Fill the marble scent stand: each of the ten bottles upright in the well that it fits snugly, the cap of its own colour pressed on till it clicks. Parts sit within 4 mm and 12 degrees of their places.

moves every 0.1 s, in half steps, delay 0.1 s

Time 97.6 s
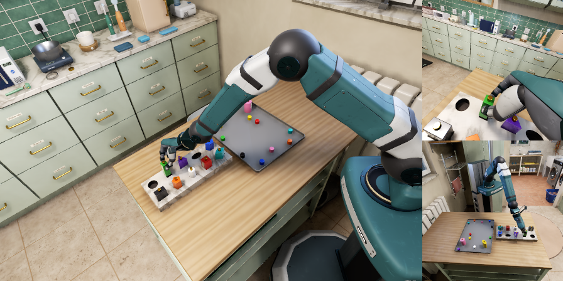C546 R445678395464589473440500580008t517530625i516562626m507544567e537566358

R492504470504504501500
R490506469
R488508469t500507498i501493498
R486510467
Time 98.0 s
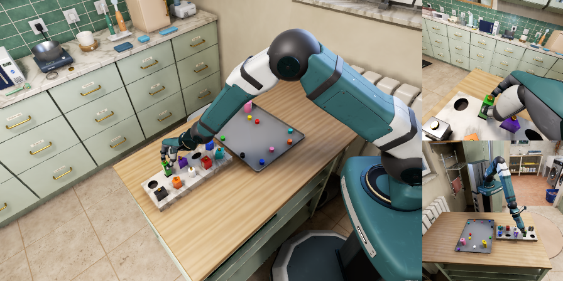C546 R446679395463589473441499580008t517530625i516562626m507544567e537566359

R486514467
R487518465
R486522467
R486522467
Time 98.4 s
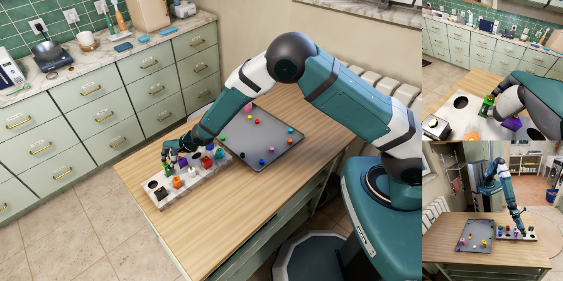C546 R446683395463589473441499580008t517530624i516562626m507544567e535569359

R486522467
R486518467
R486516467
R486510467
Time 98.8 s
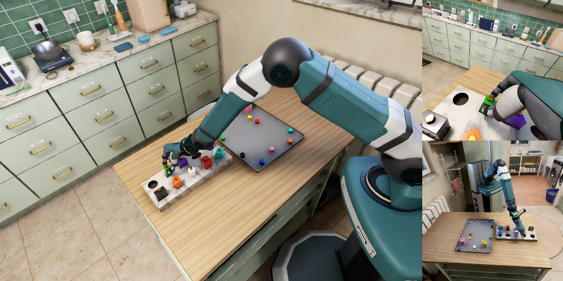C546 R445686395463589473441499580008t517530624i516562626m507544567e534571360

Rt499507498
hold
hold
Rt499503499i500497499
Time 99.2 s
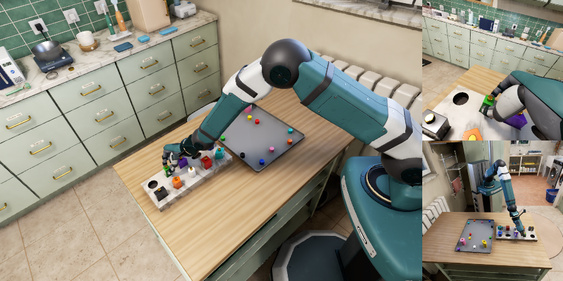C546 R445686395462589473441499580008t517529624i516562626m507544567e534571360

R488502467t501500500i500501500
Rt500498500i500502500
R486498467t500496500i500504500
R486490467t499490500i500512500m500500502
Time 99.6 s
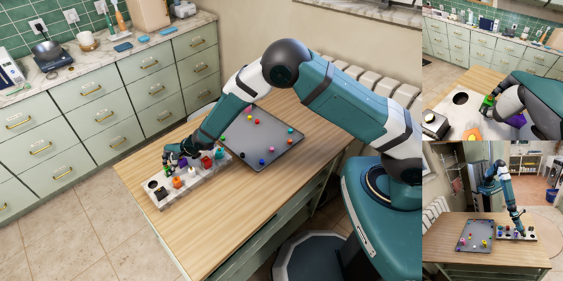C546 R445686395463589473441499580012t517527624i516564626m507544567e534571360

R488478467t499488500i500514500m500499503
R494462476504504501500t499492500m500498504
R504452491504508499500i499504500m500500505
R521454516502512498500m500501504
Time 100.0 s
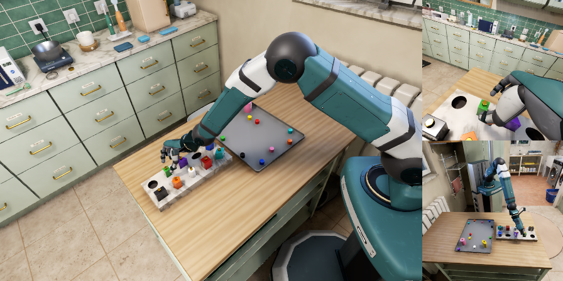C546 R447678398462589474442498581028t516516624i516577626m507542571e538566360

R537464540503516496500t499500500m500501503
R549478561503520496500
R553490572503522495500
R556498576503522495500
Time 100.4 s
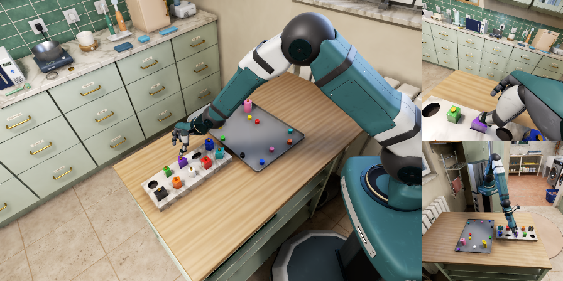C546 R462673418460590480454499589029t515516624i515577626m507543574e546560365

R558500579503522495500
R557502581503522495500
R557502583504522493500
R555504582504520493500
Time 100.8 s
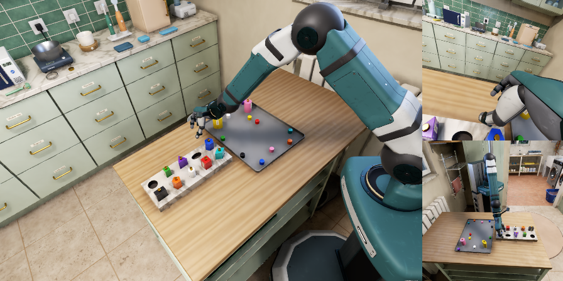C546 R475673437461591485465500594029t515516624i515577626m507543574e552560373

R554506580503520495500
R547508570503520496500
R539510559503516496500
R528514544503514496500
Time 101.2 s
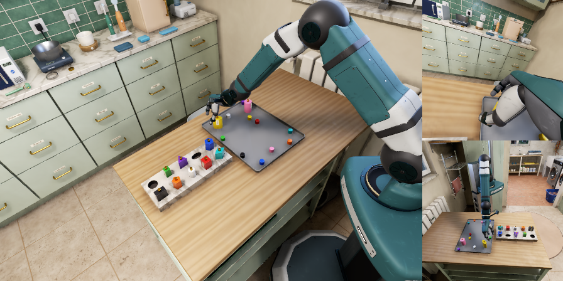C546 R488674455461592491476500597029t515516624i515577626m507543574e558562381

R518516532503510496500
R505516517503508496500
R496518501
R489512492502504498500
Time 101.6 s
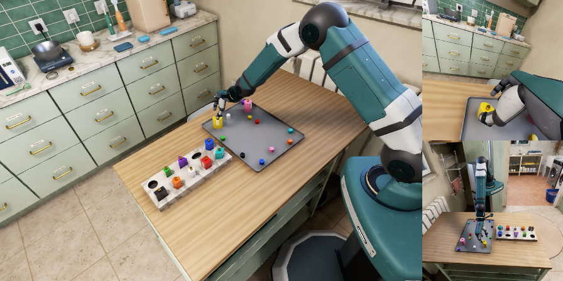C546 R494678463462592492481500598029t515516624i515577626m507543574e559565385

hold
hold
hold
R479514484t500505500i500494500
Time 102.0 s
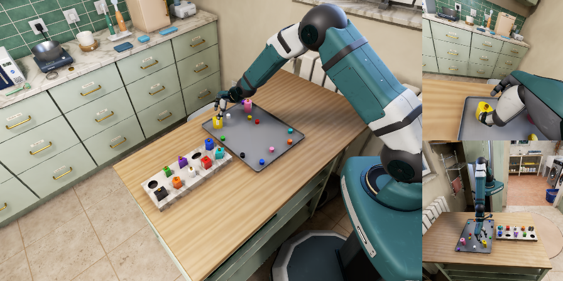C546 R494678463461592493481500598029t515516624i515577626m507543574e559565385

R479528484
R479536484501500496500t500505500i500493500
R481534484t500504500i500493500
R481526482t500504500i500493500
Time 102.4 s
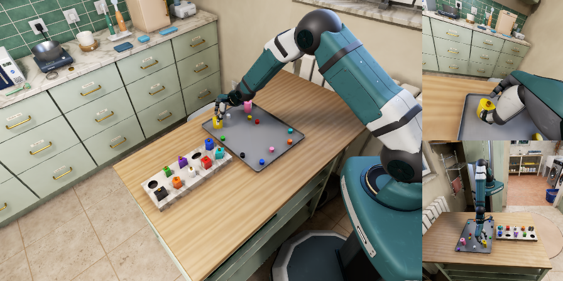C546 R494684463462592492481500598019t515522624i515569626m507543574e557569388

R481516482t500504500i500493500
R483508482t500505500i501493500
R483504482t500505500i501493500
Rt500501500i501497499
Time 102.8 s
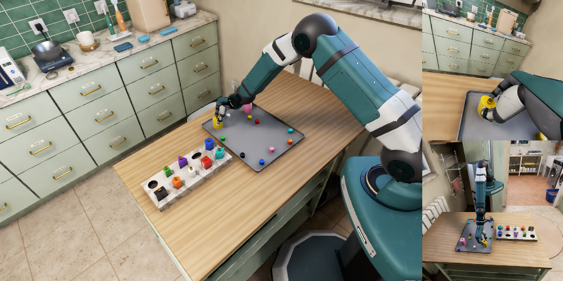C546 R494686463462592492481500598012t515526625i515563627m507543574e557570388

Rt500504499i501493498m500500499
R481504484504494493500t500506498m500500497
R479506484505488485500t501508498i501493498
R479506484506482481500t500507499m500500497
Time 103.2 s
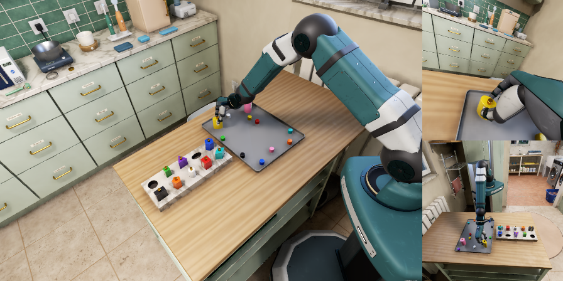C546 R494687464467594492476500597012t516526624i516562626m507543571e556571388

R479504482506480481500m500500497
R479504482508480481500
R477502481508478481500m500500497
R477504481508478481500
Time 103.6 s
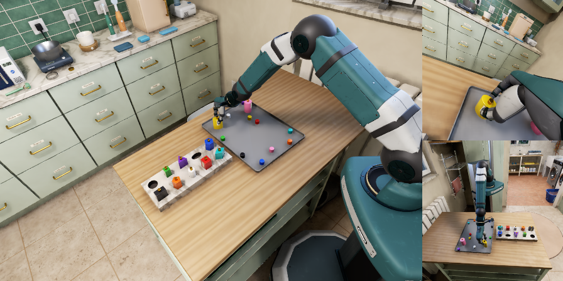C546 R493687463480598492461500592012t516525625i516562626m507544568e556571388

R479504482510478482500
R479504482509480484500
R479504482509482485500
R479508482
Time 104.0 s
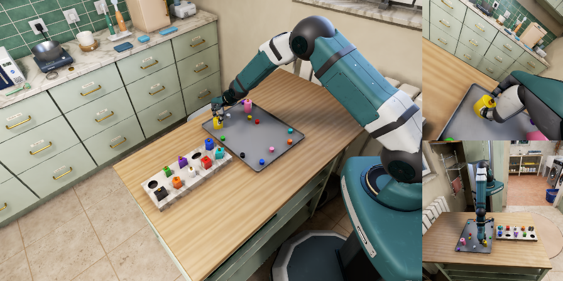C546 R493687464491599495447500585012t516525625i516561626m507544567e555572388

R481510482503496495500
R481512482
R482510480
R482492480
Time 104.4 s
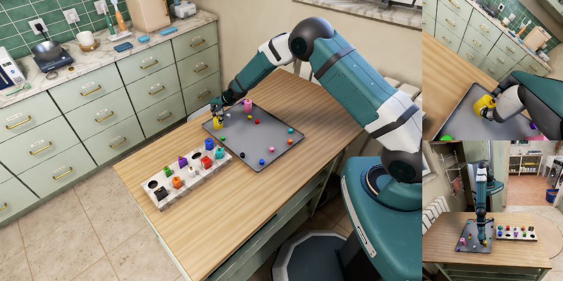C546 R493688464493600495445500584012t516525625i516561626m507544567e555572388

R480468476
R472444464502498498500
R466432446502496498500
R453434417502492498500
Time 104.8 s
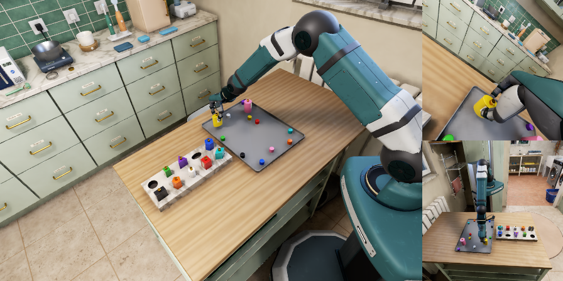C546 R492678460493600495443500582012t515525625i516561626m507544567e556565384

R440442392500486498500
R429456372500482498500
R425472361502480498500
R424486357502480498500
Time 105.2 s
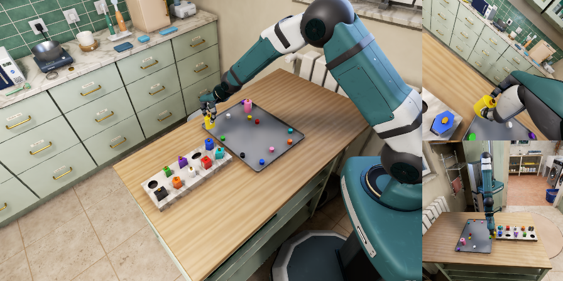C546 R481668437493600495432499573012t515525625i516561626m507544567e556556372

R428496359500480498500
R434510371500484498500
R442526389500486498500t502507499i500494499m500501499
R453540415502492498500
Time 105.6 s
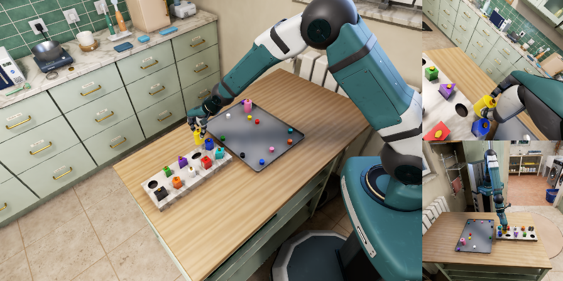C546 R473670420494600493424500565012t515526625i516562626m507544567e552555365

R465546438502496498500
R476538455
R479526463
R482514468
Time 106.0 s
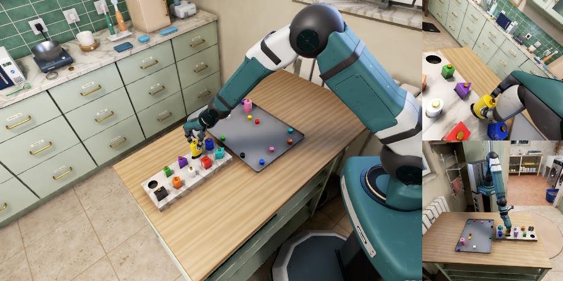C546 R471677416494600493422500562012t516526625i515562626m507544566e548559366

hold
hold
hold
R481504470504504503500
R480506469504506509500
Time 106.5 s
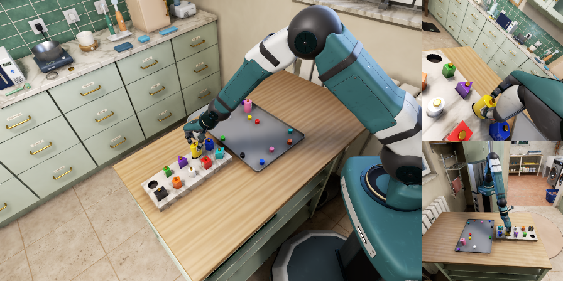C546 R471678416493600493422499563012t516526625i515562626m507544566e547559366

R480510469505506507500
R481514470
R483518470
R483520470
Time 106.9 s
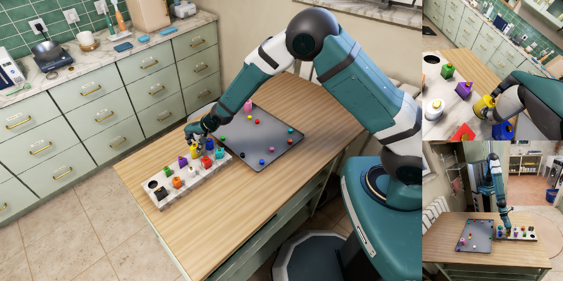C546 R470681416489599494423496564012t516526625i515562626m507544566e546560366

R481520470
R481520470
R483520470
R483516472
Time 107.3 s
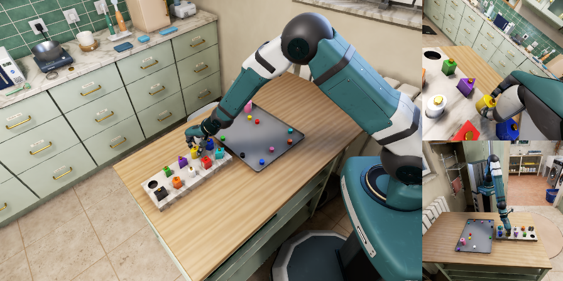C546 R470685415489599494423496564012t516526625i515562626m507544566e545563368

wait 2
R483504470
Rt499507498i501493498
Rt500505499i501495499
R483502470t500502500i500498500
